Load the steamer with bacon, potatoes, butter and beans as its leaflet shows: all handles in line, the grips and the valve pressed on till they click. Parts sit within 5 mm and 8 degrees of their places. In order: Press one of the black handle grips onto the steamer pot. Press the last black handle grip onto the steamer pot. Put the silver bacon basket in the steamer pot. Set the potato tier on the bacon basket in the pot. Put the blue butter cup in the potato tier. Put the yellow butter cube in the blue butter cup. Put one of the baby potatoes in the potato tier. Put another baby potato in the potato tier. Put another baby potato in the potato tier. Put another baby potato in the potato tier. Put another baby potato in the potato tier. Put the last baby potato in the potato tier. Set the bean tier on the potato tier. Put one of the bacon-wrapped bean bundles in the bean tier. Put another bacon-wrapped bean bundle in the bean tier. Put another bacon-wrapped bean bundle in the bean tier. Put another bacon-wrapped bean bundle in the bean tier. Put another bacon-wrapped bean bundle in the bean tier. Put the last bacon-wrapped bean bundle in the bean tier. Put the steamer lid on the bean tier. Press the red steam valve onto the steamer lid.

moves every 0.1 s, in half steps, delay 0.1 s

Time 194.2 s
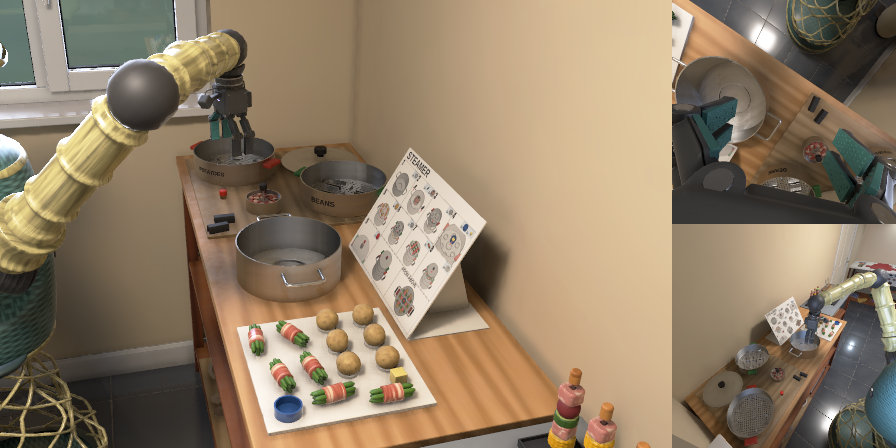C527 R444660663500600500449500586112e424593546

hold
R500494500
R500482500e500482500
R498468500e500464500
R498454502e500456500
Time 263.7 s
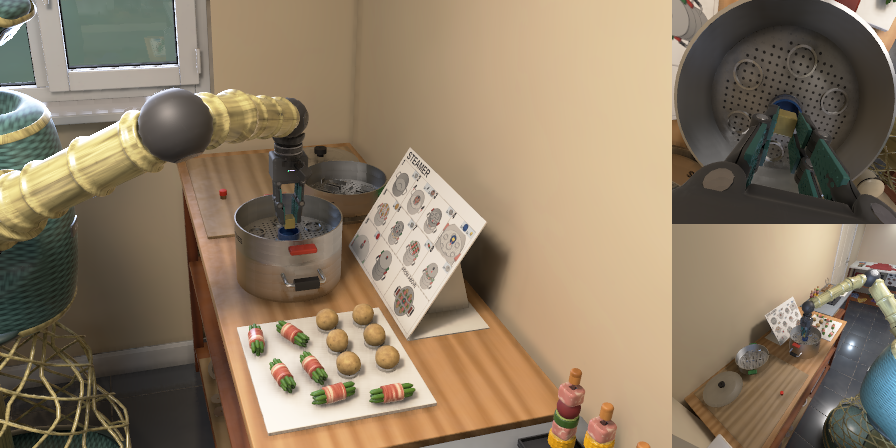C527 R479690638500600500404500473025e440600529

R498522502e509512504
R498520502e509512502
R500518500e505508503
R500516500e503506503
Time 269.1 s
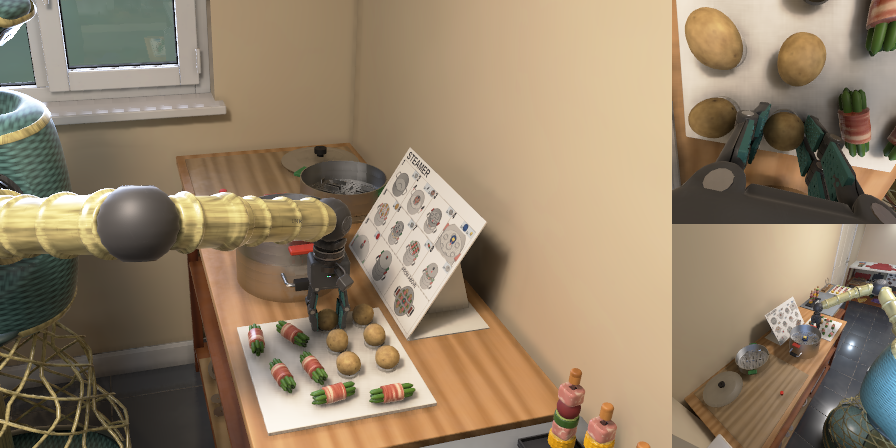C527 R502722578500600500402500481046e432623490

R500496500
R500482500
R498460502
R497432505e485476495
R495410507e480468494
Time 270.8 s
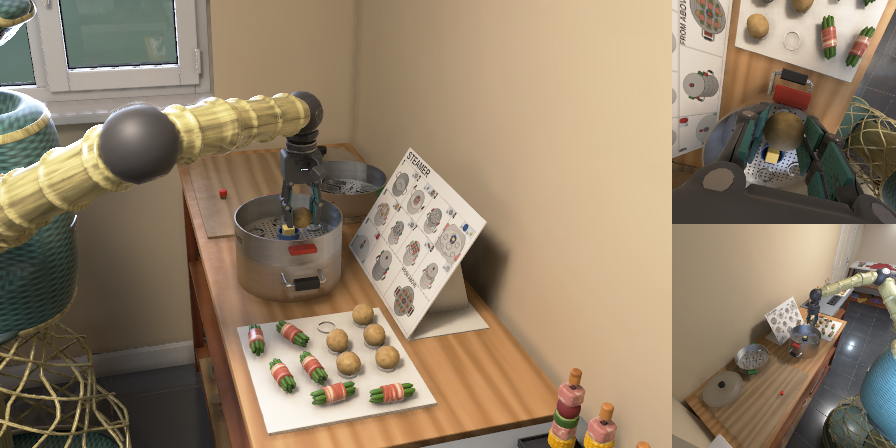C527 R486680613501600499403500474046e431600509

R496568509e520524508
R498546502e511516502
R498522500e506510501
R498510500e502506500
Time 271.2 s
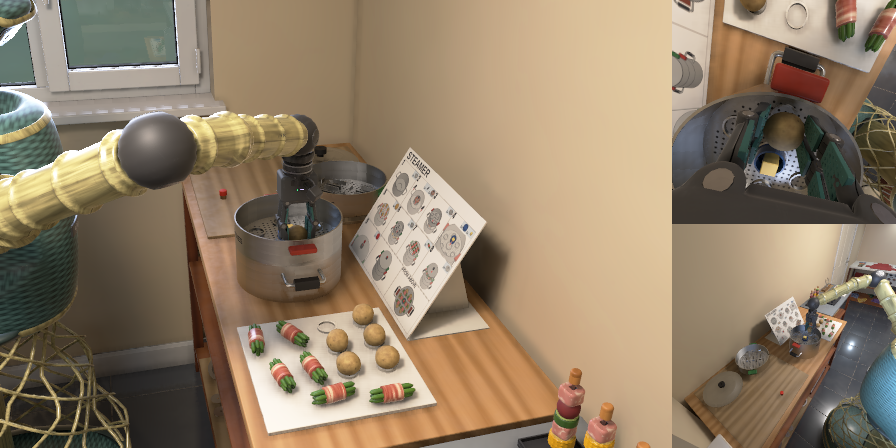C527 R484694617500600500404500473046e436604512

Re500502500
hold
hold
hold
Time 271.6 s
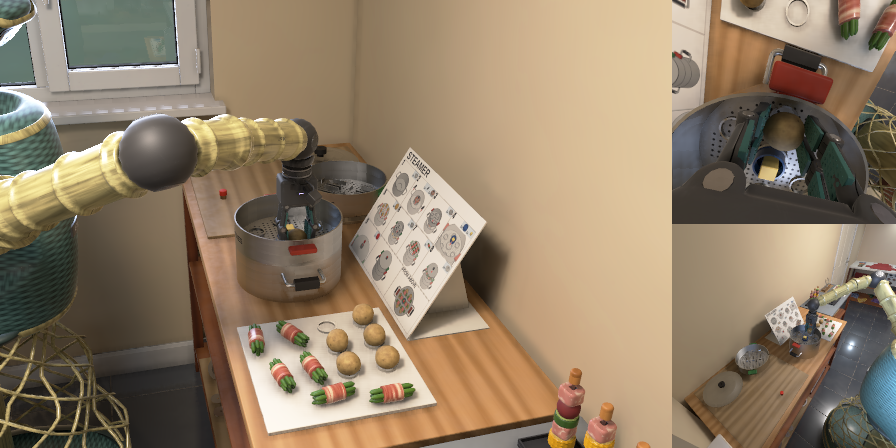C527 R484695617500600500404500473046e436605512

hold
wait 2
R500510502
R500520502
R500524500
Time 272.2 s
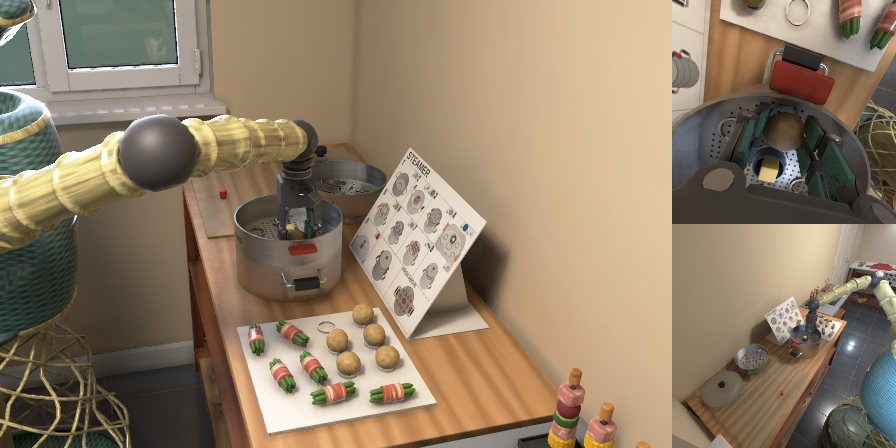C527 R484697617500600500404500473046e436605512

R500518500
R498508500
hold
hold
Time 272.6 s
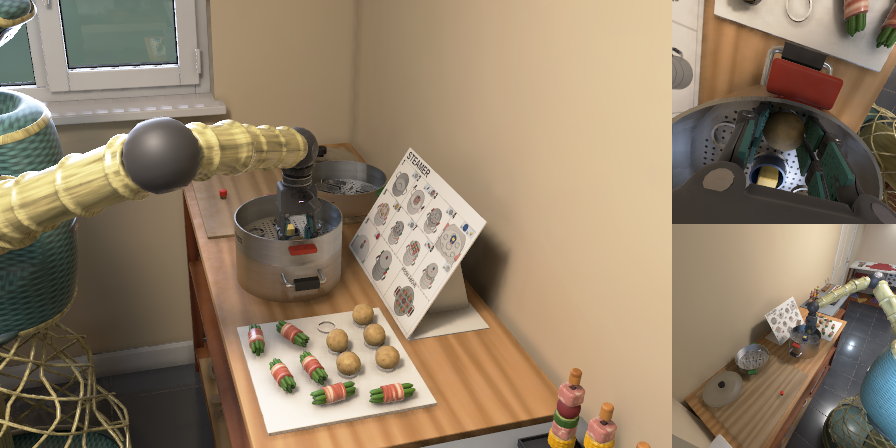C527 R484700617500600500404500473046e437606513

hold
R500500502500500500508
hold
hold
hold
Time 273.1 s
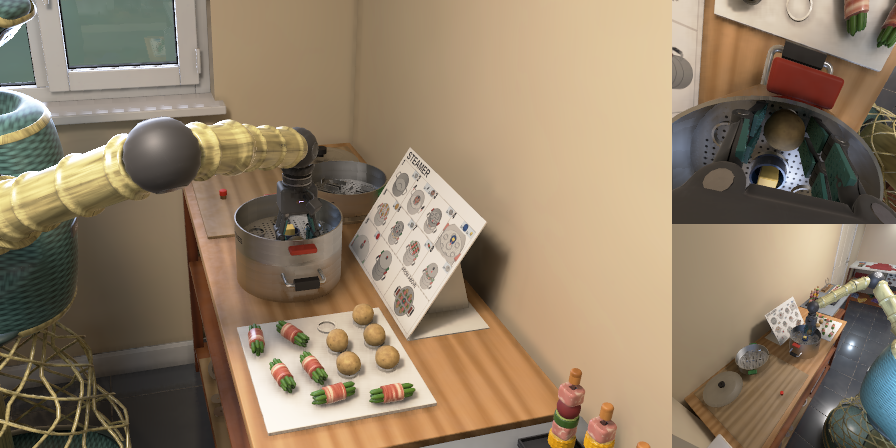C527 R484700617500600500404500473054e437606513

R500488500
R500470500e493492495
R502446498e489484494
R505428495498504500500e482476494
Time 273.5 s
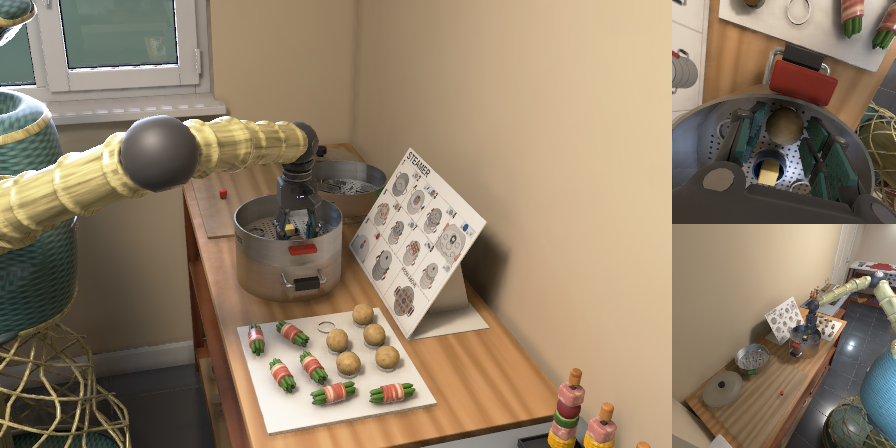C527 R484695617500600500404500473054e436605513

R524430479498512500509e481478488
R550446455500524500500e481488479
R570472436500534500500e487500476
R579498428500536500500e493510479
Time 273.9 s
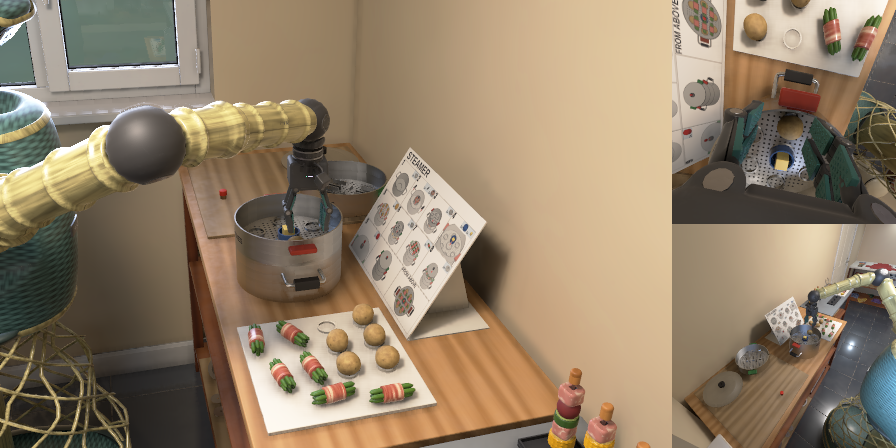C527 R492682610500600500401500486063e432601510

R581516428500538500500e501516484
R577528430498536498500e505522487
R574542433498534498500
R569556438500532500500
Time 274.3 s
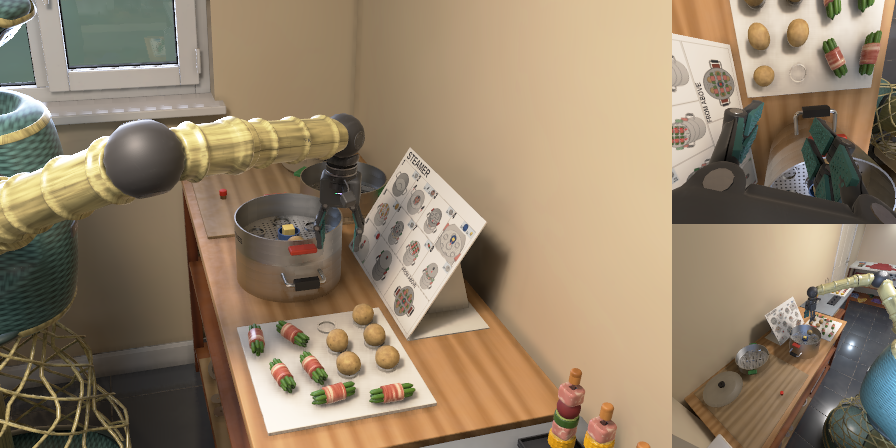C527 R509686595500600500401500513063e432605506

R557570449500528498500
R541584463500520498500e520538498
R524578479500512498500e520538498
R510560492e514526499
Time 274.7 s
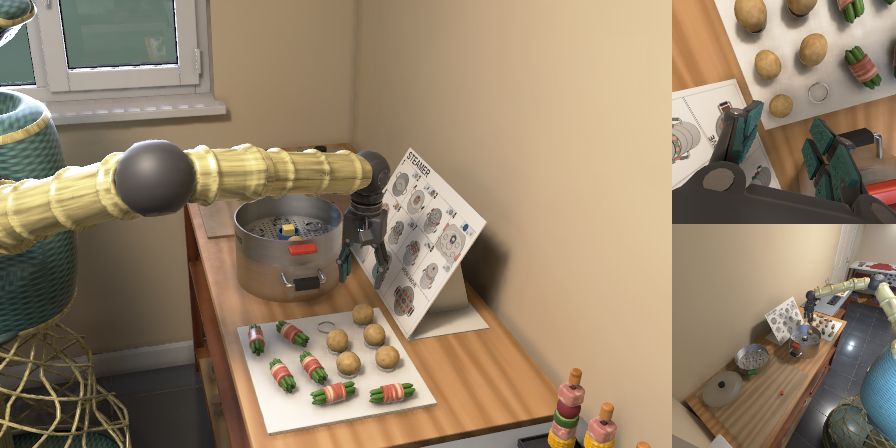C527 R520702584499600500405499531063e436612505

R502534498500502498500e508514500
R498516500
hold
hold
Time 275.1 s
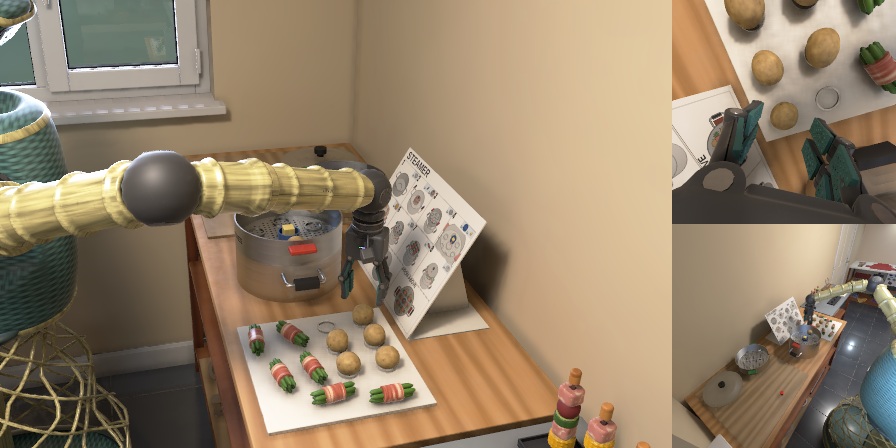C527 R521709583500600500406500533063e438616504

R500500502
hold
hold
R498514502
R498530502
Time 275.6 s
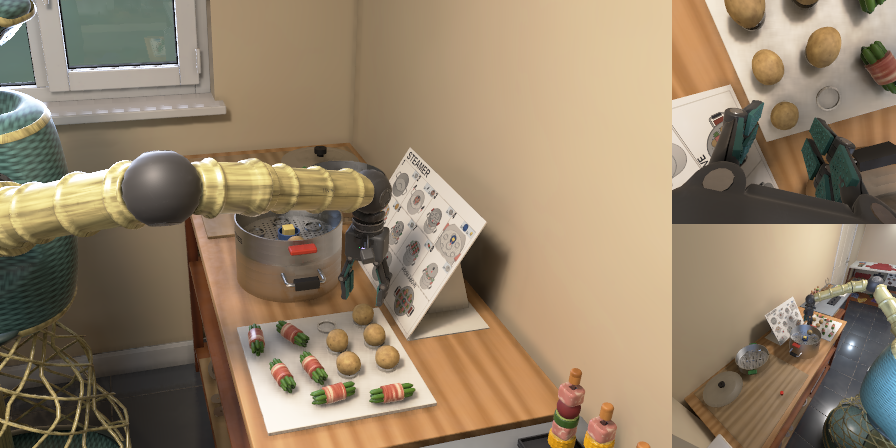C527 R521709583500600500406500533063e438616504

R500548502
R500554500e513526503
R500544500e511524502
R498530500e509516504
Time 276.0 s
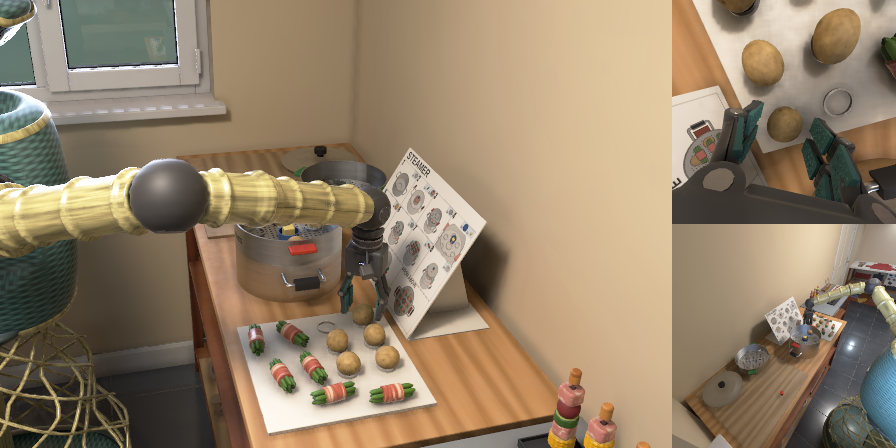C527 R521719584500600500406500533063e440620505

R498514500e505506503
Re502504500
R500498502500500500500
R498500500500500500481
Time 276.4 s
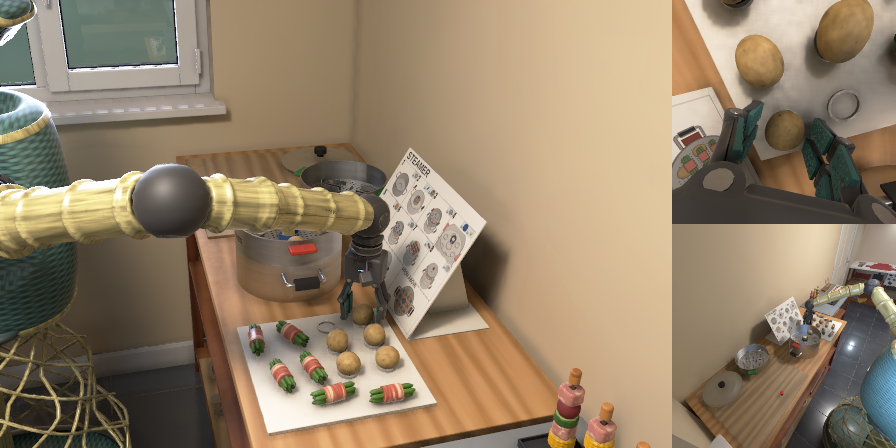C527 R521722584500600500406500533063e441622506

hold
hold
hold
R500496502
R500480502
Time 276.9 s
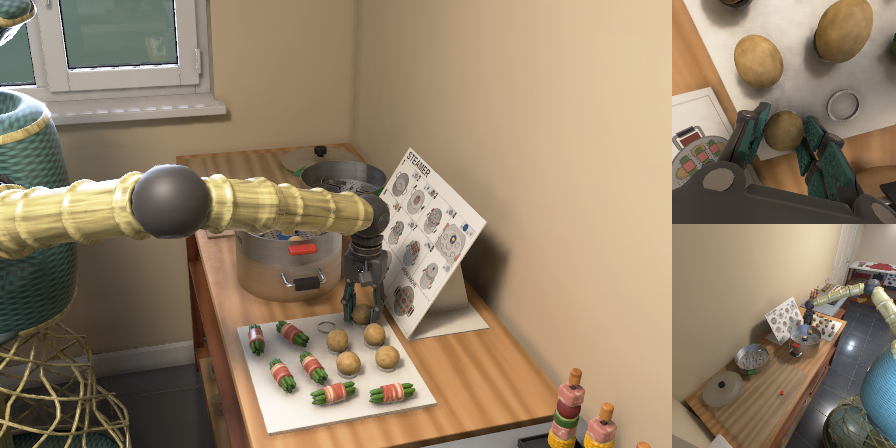C527 R521722584500600500406500533046e441622505

R498460502
R495432503
R489412506498502500500e481464496
R483402514500504500500e478460494
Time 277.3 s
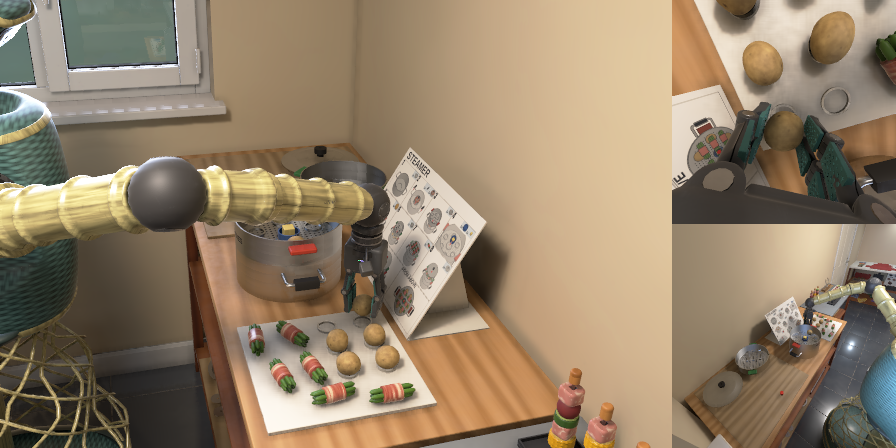C527 R521714584500600500406500533046e439617505

R474404520500506500500e475454499
R461410527500510500500e474450501
R448418536500512502500e474452503
R440430543498514502500e477454507
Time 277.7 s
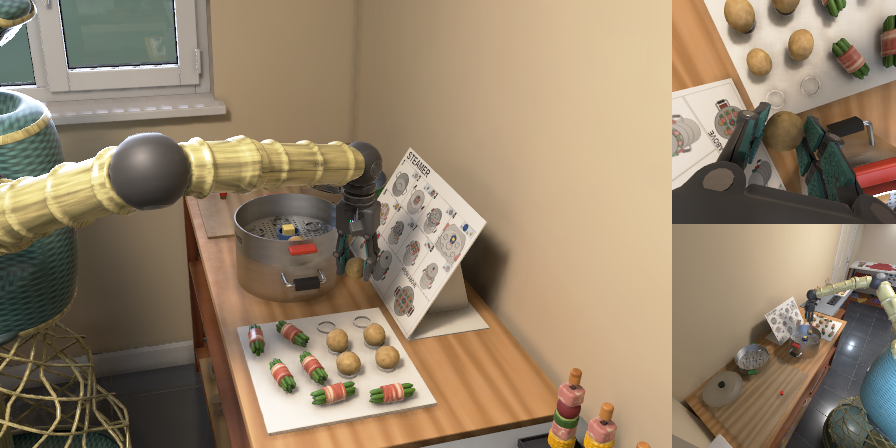C527 R515694588501600500407501538046e433608504

R429444550498516500500e477456509
R424460555500518500500
R418470556500518502500
R414480559500518502500
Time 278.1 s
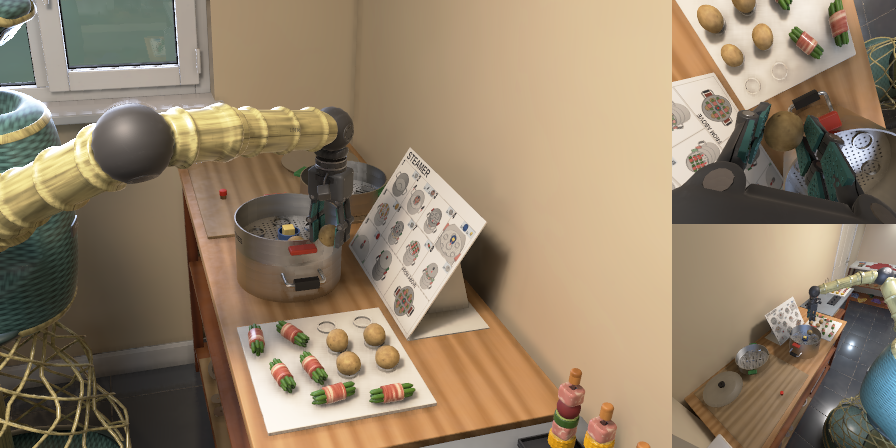C527 R500681598501600500413501549046e428598506

R415486561500520502500e484464520
R415488561500520502500e486468521
R416492559500518502500e487466527
R420512556500518502500e492470530
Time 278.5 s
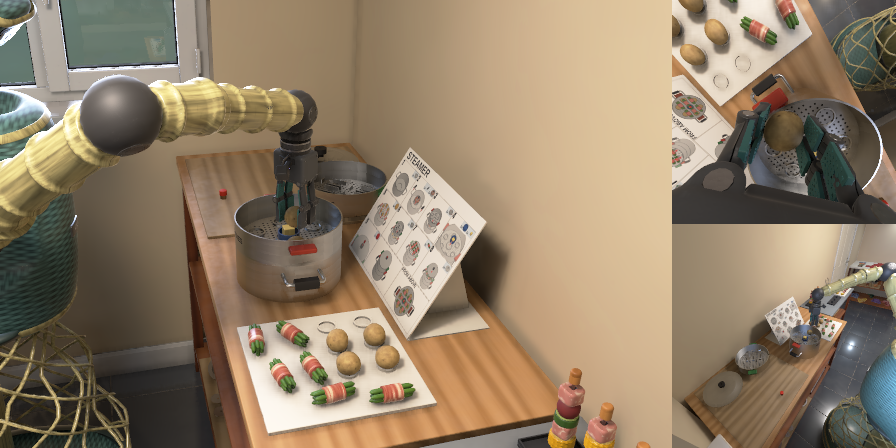C527 R482677611500600499421501561046e424589511

R427536550500516502500e501482533
R450562535500512500500e514498530
R474576520
R488564509502502502500
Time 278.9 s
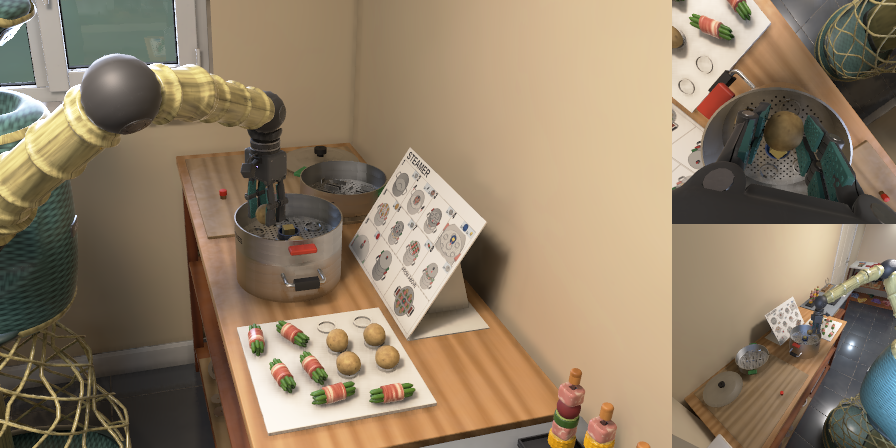C527 R467684621501600499428501570046e424584518

R495542503502502502500
R498522500
hold
R500502502
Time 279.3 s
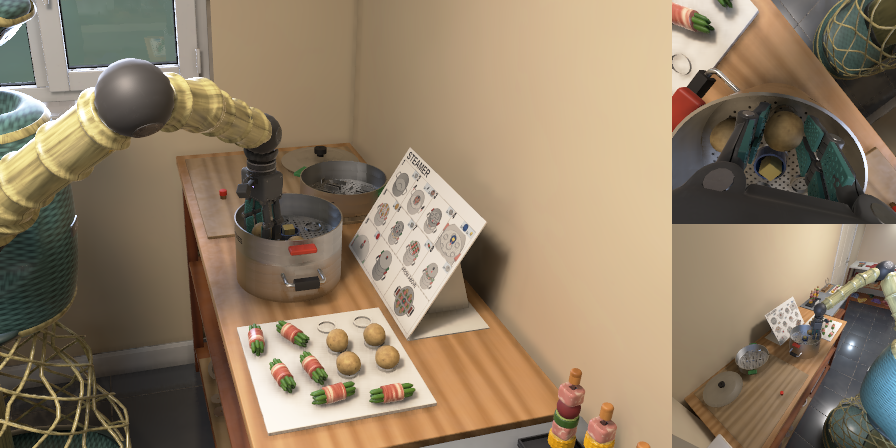C527 R465695622500600500430500571046e427586520

hold
hold
hold
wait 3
R500510500
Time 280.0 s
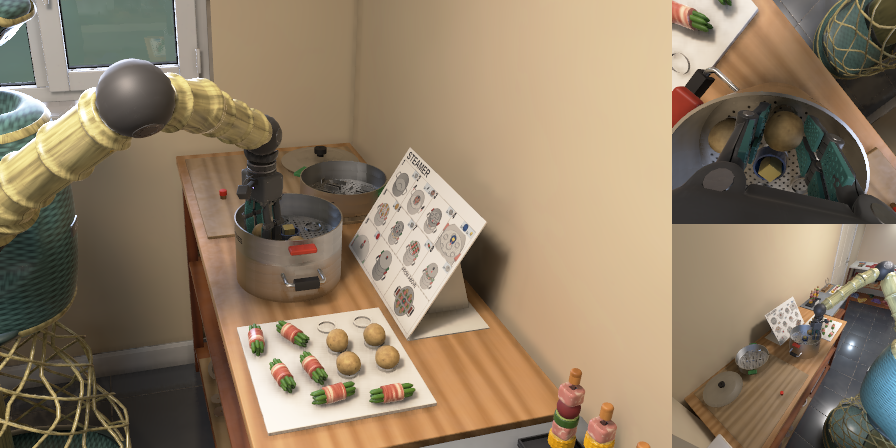C527 R465695622500600500429500571046e427587521

R500520500e509510502
R500522500e511512502
R500518500e507508503
R498510500e502504502
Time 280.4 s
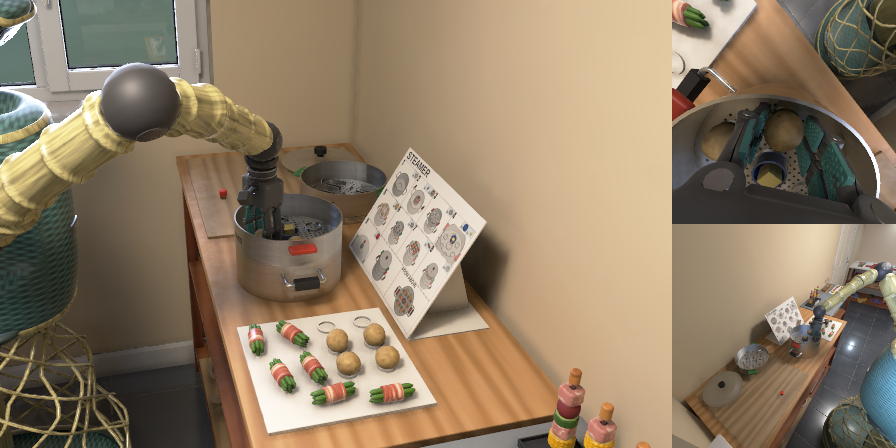C527 R465699622500600500429500571046e429588521

hold
hold
R500498500500500500508
hold
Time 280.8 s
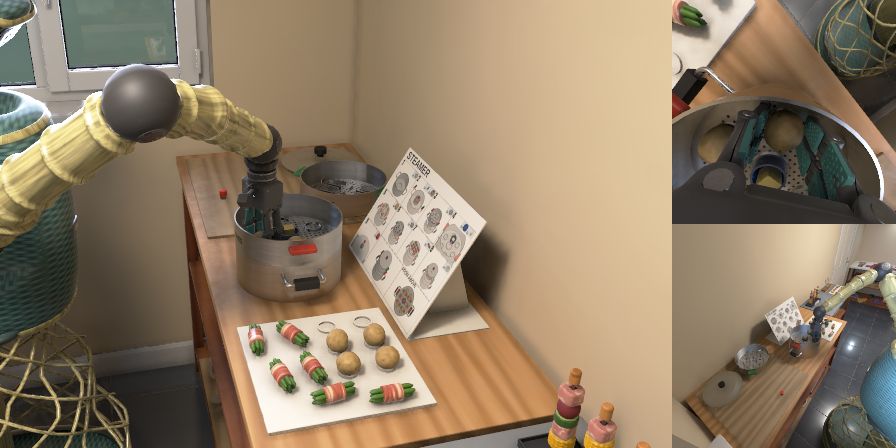C527 R465700622500600500429500571046e429589521

hold
hold
R498498500
R498482500
R500460500
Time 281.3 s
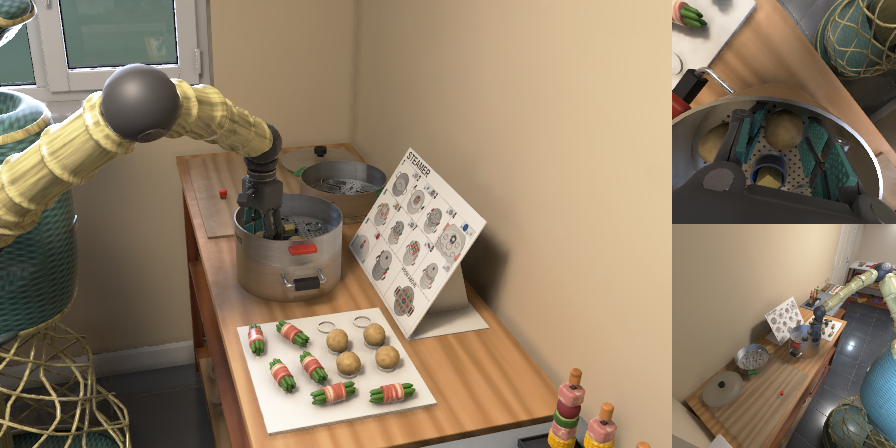C527 R465699622500600500429500571054e429589521

R503438495500502500500e478482484
R511428485e474484475
R530438457500508500500e473492459
R549456430500514500509e472504447
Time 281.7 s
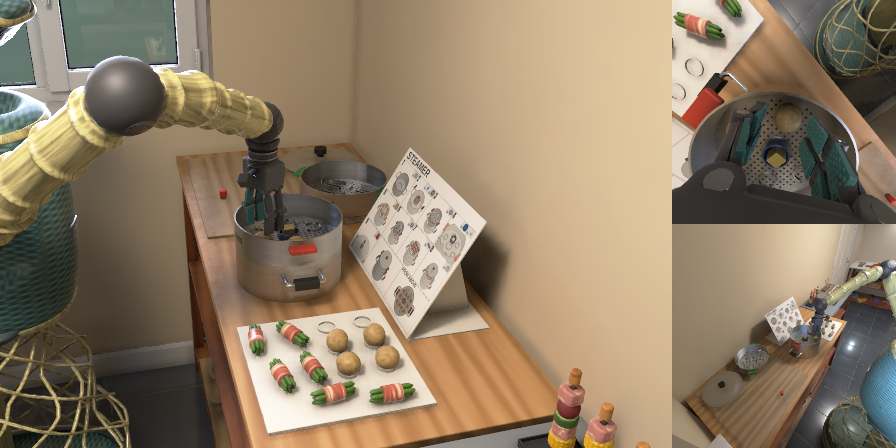C527 R467686620500600500430500572054e424585518

R557476414500518500500e476512444
R559494410498518500500e483518446
R561504411498516500500e488522452
R561512413498516500500e490524455
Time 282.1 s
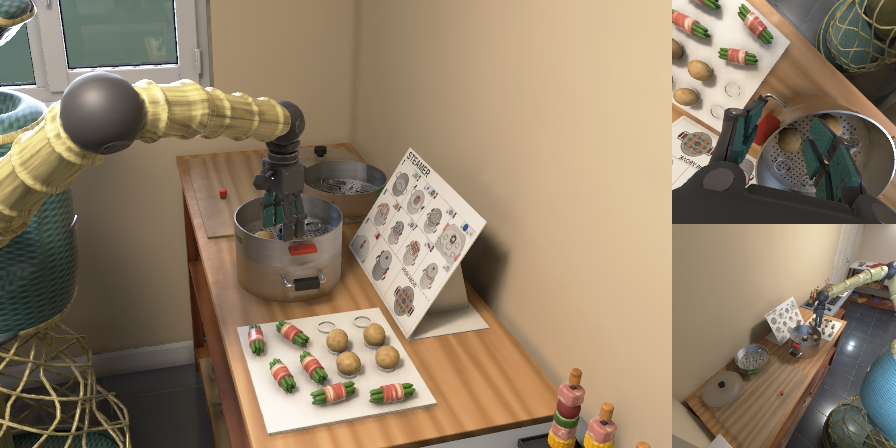C527 R479681601500600500440500580063e419587505

R561516411500518498500e491526459
R561520411500518498500e492526463
R557528414498518500500e497528468
R558534416498516500500e500528471
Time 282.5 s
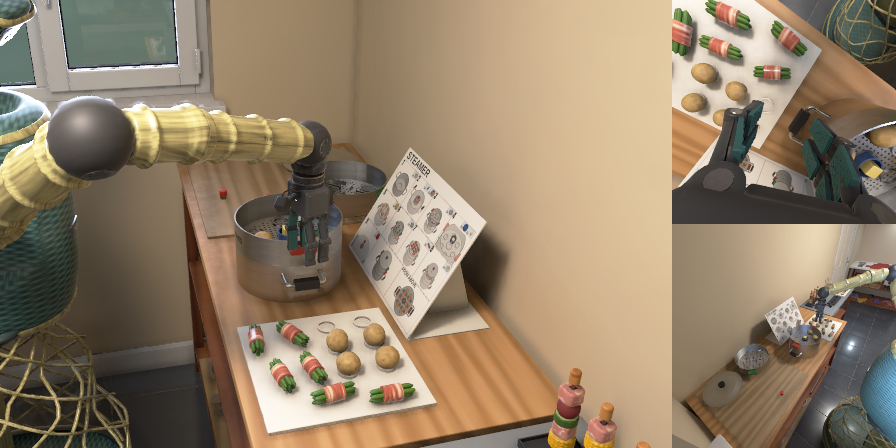C527 R492685581500600501451499587063e417593496

R555546421498514498500e505530474
R550556426500514498500e508534478
R539568441500512498500e513536485
R530574457498510498500e516534490
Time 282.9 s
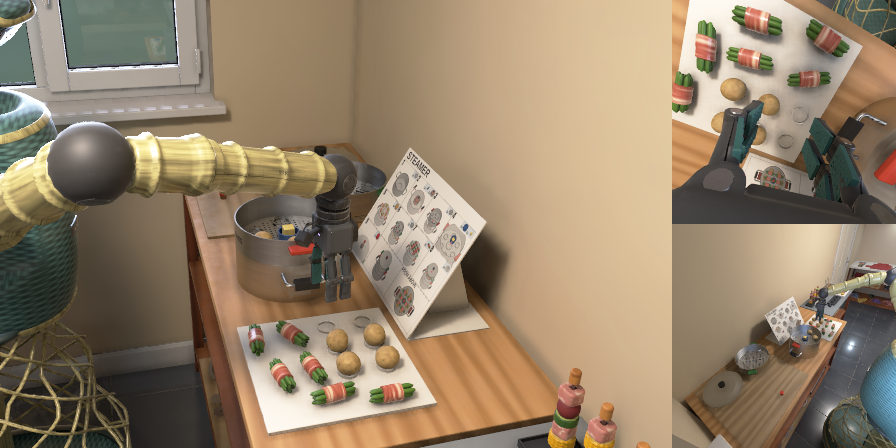C527 R504696564500600501461499592063e418600490

R516562478
R507540492
R500520500
R498508502
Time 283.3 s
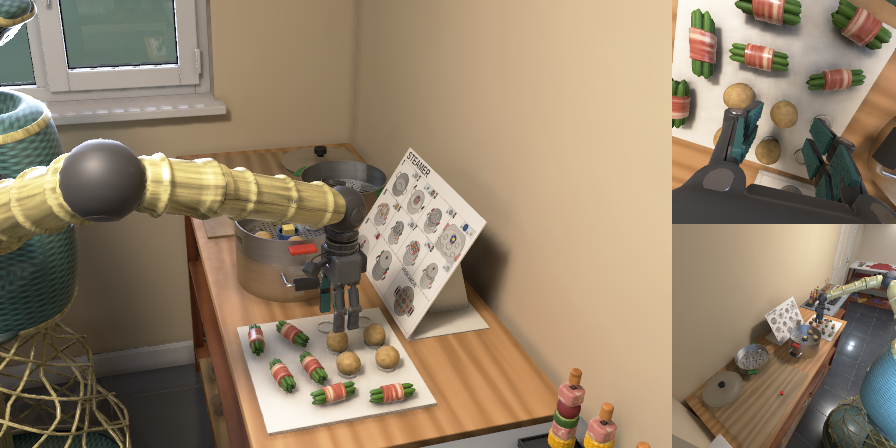C527 R507708560500600499464500593063e421606489

hold
hold
hold
R498514500
R498532500
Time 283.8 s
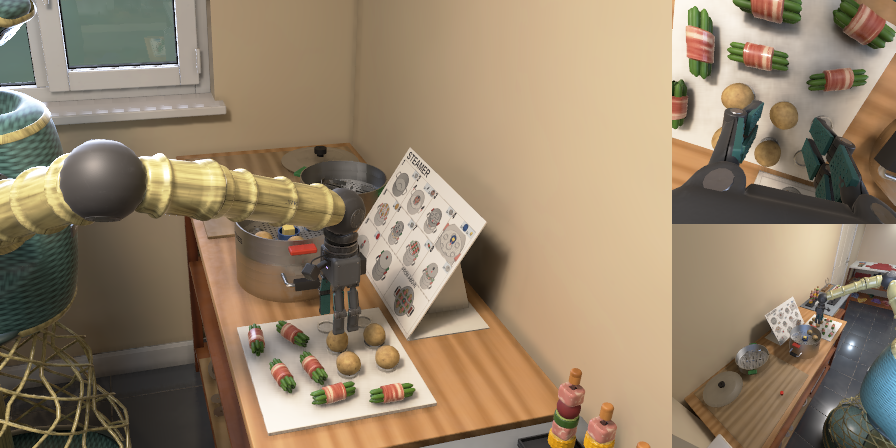C527 R507709560500600499464501593063e421606489

R500548500e514524499
R500554502502500500500
R500546500
R500530500
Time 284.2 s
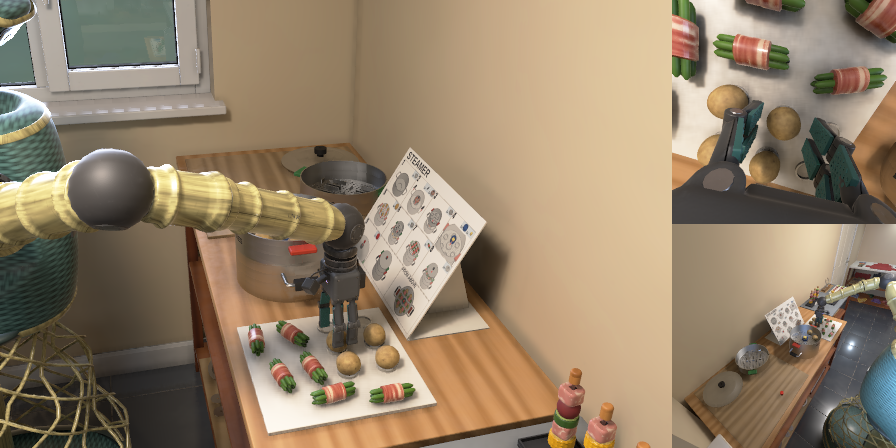C527 R507718560500600500464500593063e424610489

R498514502
hold
hold
R500500500500500500481
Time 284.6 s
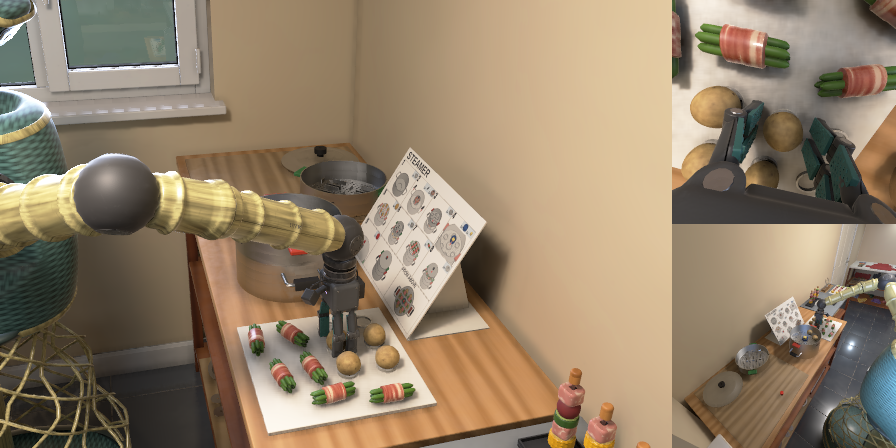C527 R507722560500600500464500593063e425612489

hold
hold
hold
R500494500
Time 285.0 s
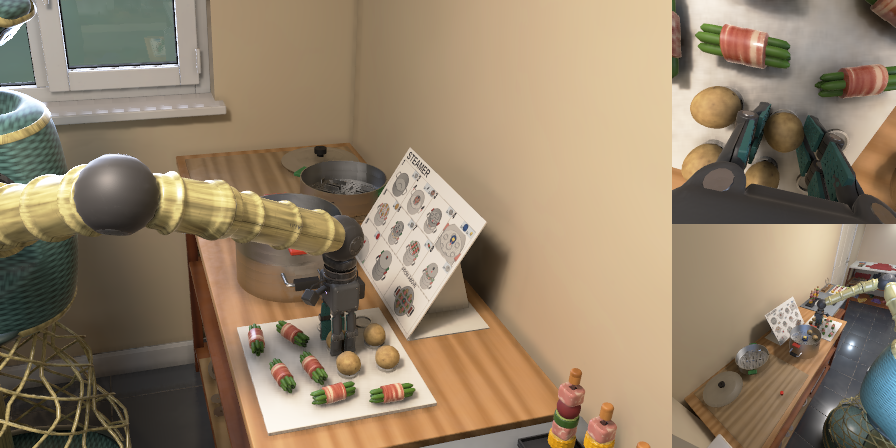C527 R507723560500600500464500593046e425612489

R500478502
R499458506500502500500
R496430519500506500500e487472505
R493412536498508500500e486462513
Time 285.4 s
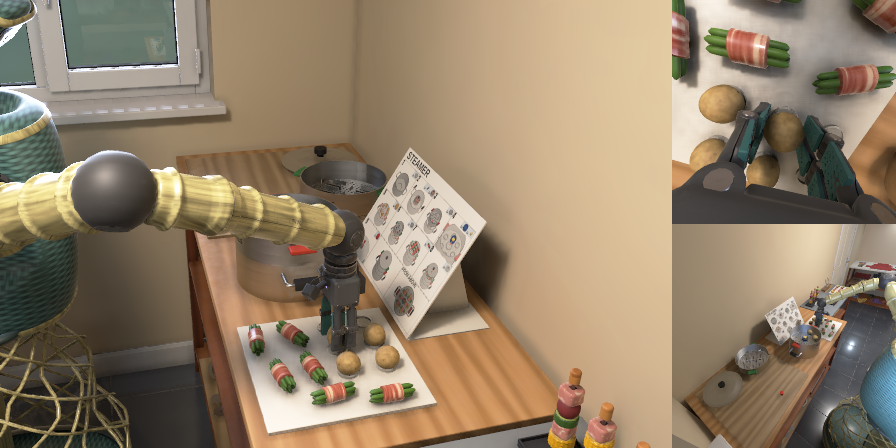C527 R507718560500600500465500594046e424610490

R493410555498512500500e494454530
R491418572500516500500e501452543
R491426584500520500500e505454552
R489434590500522500500e509456560
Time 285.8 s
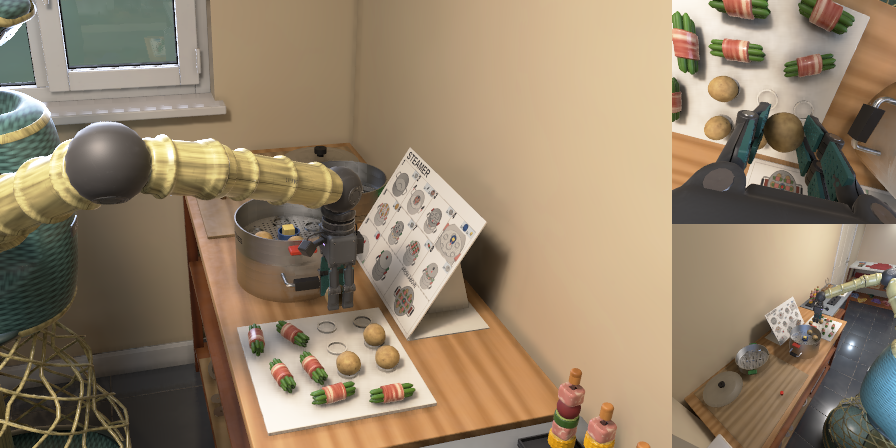C527 R506700571500600500474500596046e422600495

R489440592500522502500e509456563
R487446595500522502500e510460567
R488452599500524500500e511462571
R487456601500524500500e512464575
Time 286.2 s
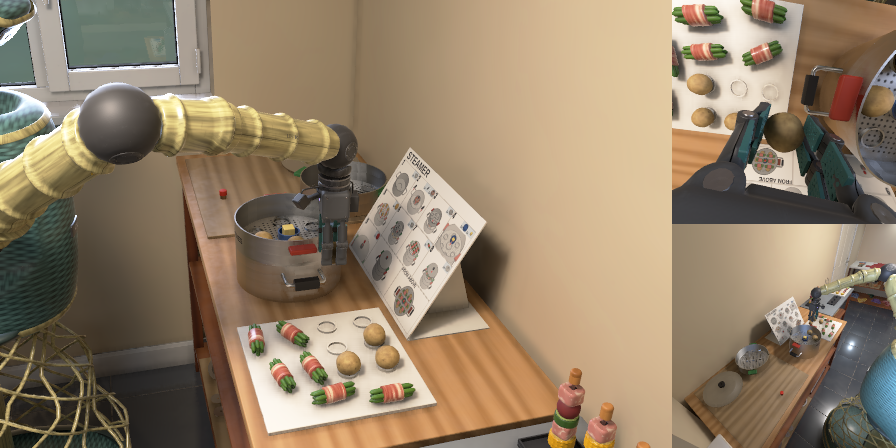C527 R503686591500600500490500600046e424591509

R488464605502524500500e513466579
R486476605502526500500e514472583
R486496605500526500500e516482586
R489520601500524500500e520492586
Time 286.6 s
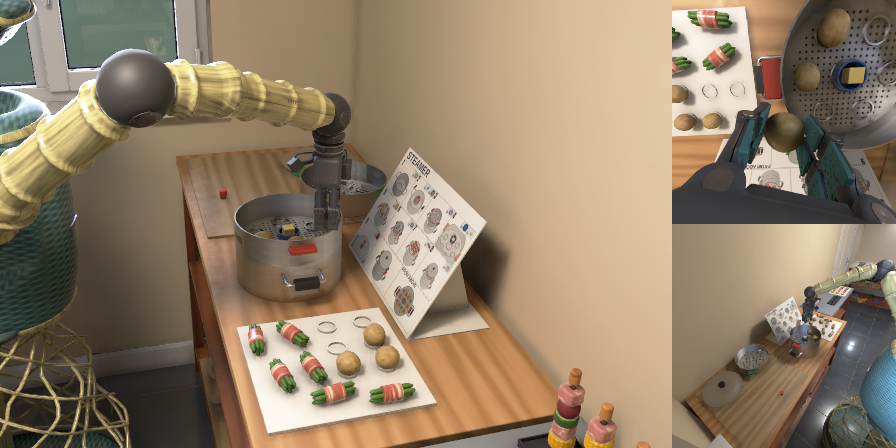C527 R500679614500600500510500600046e427583527

R492552577502518500500e525506568
R492572551502512500500e528518547
R497564523
R499546506
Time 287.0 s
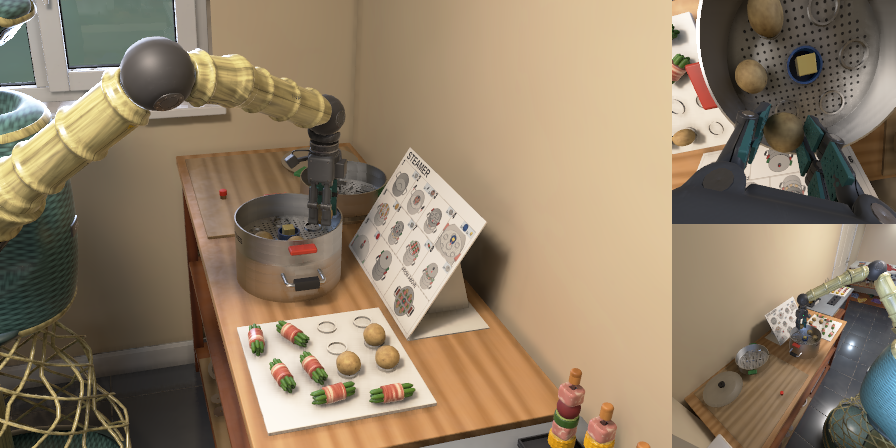C527 R498688631500600499524500597046e432584542

R498524500
R498510498500500500500
hold
hold
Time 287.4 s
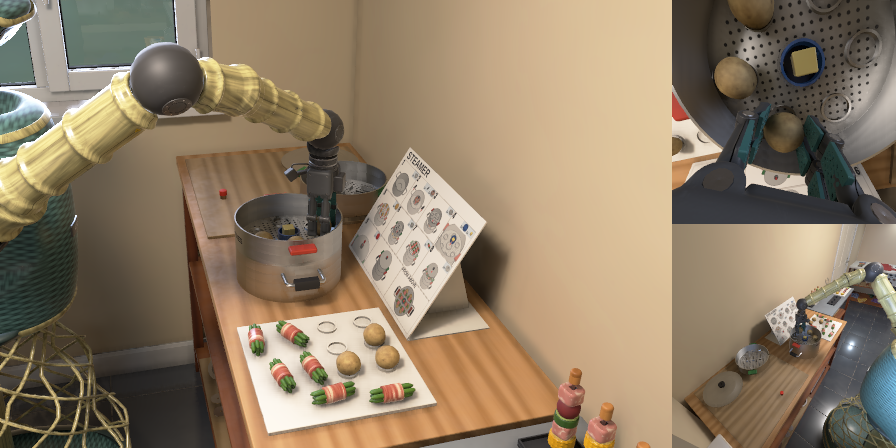C527 R498695632500600500524500597046e434586544

hold
hold
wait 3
R498510500
R498520498
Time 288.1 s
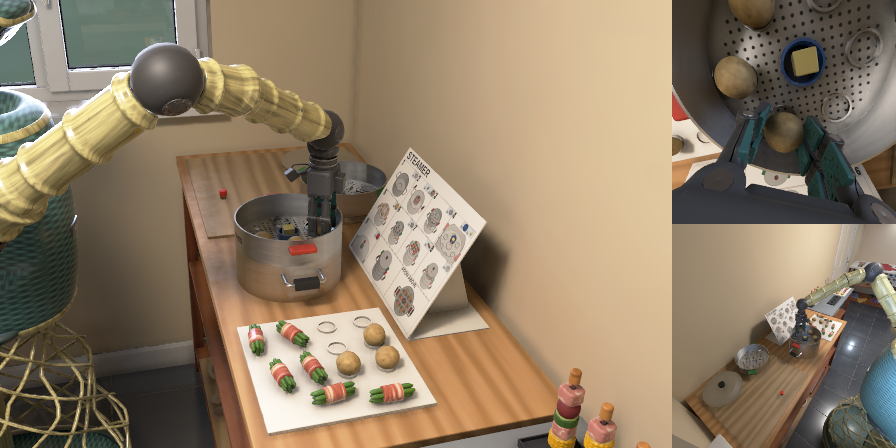C527 R498695632500600500524500597046e434586544

R500524498
R500518500
R500510500
hold
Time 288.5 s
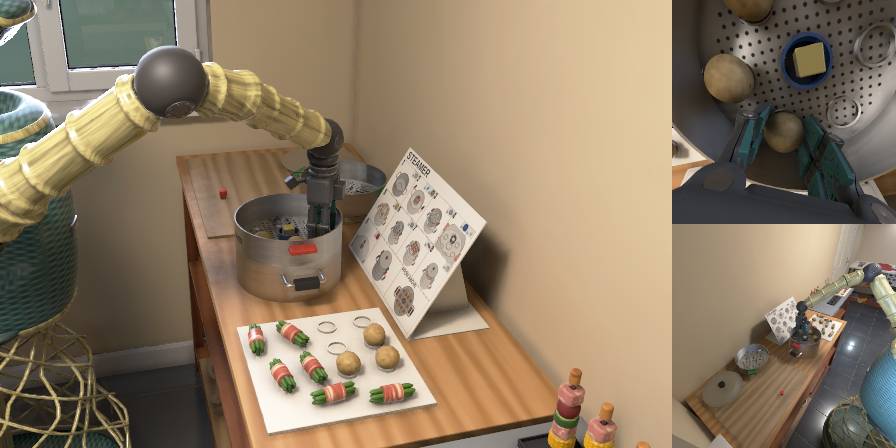C527 R498700631500600500524500597046e435587545

hold
hold
R498498500500500500508
hold
hold
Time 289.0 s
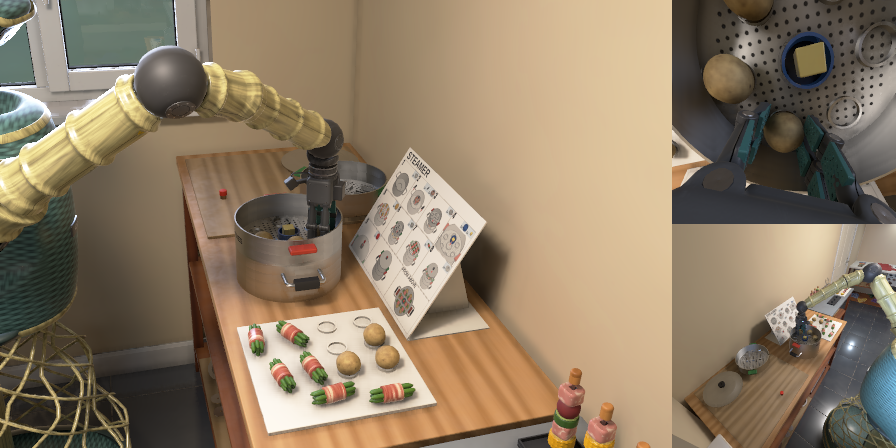C527 R498700631500600500524500597050e435587545

hold
R500490500e500502492
R500472500
R502450498
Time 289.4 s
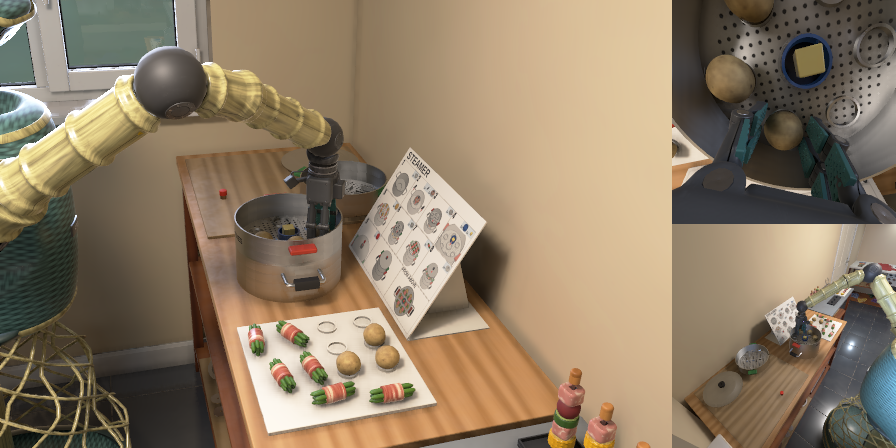C527 R498698631500600500524500597054e435587544

R503432493500498500500
R511432473500492500500e481488467
R524446440500484500500e486502442
R537468414500478502509e491514430
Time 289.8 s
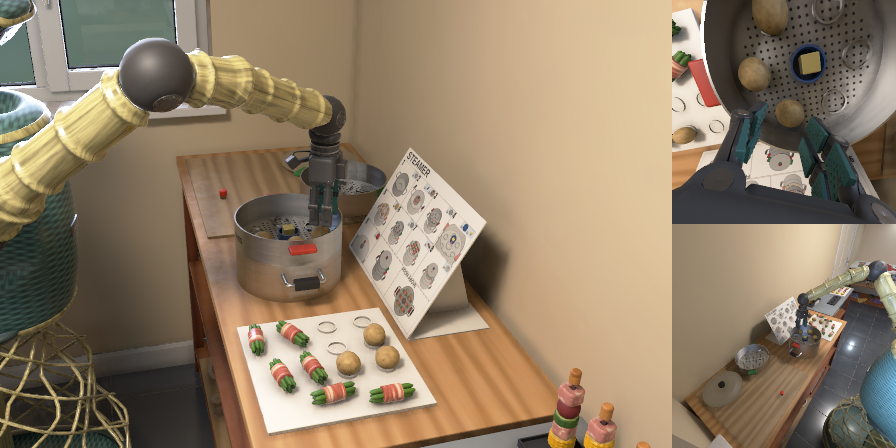C527 R500685627500600500520500598054e431584540

R541484405500476500500e495522427
R541500403500476500500e498528431
R541508403500474500500e498530435
R541514403500474500500e499534439
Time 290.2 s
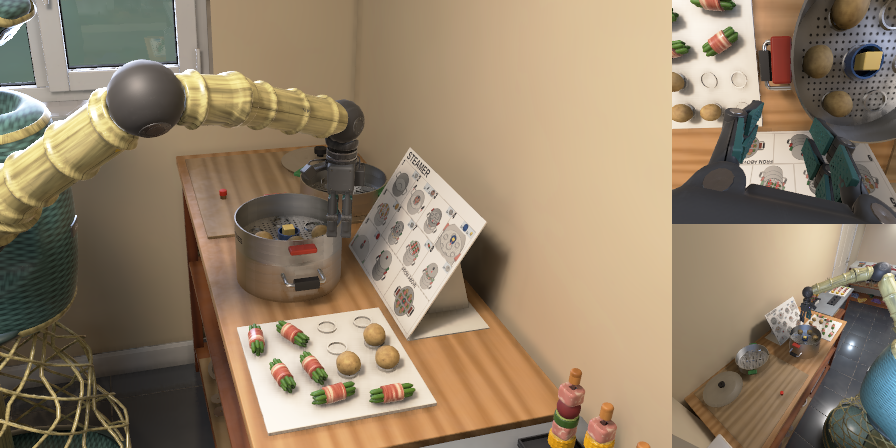C527 R509682606500600501502499600063e430588525

R541520403498476500500e498536441
R539526406498476498500e499538445
R538530408500476498500e499538449
R537540412500476498500e503540454
